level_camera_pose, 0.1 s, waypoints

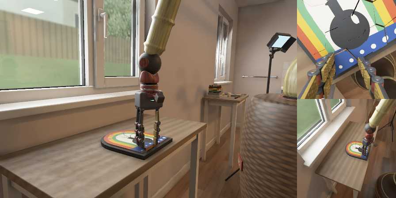R 3 243 701, 0 100 0, 88 0 47, 49. Camera 289, 0 13 99, 100 -2 0
R501561425500600500588500547049

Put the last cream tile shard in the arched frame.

R501562425500600500589500546045
